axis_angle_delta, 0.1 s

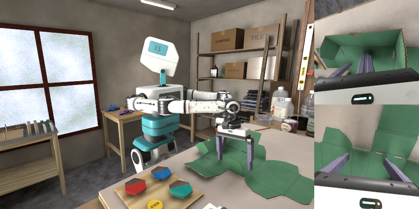R 647 -88 69, 10 -1 -99, -99 3 -10, 128. L 531 11 52, 10 -35 -93, 5 94 -35, 0. Base. Camera 956 -791 502, -75 62 -22, 64 77 -3

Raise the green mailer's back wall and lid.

right position: 0.1 -2.4 -0.4; rotation: 0.22 0.10 -0.97 2.1
left position: -0.1 0.0 -0.9; rotation: 0.74 0.67 -0.09 0.5
base: 0.0 0.0 0.0
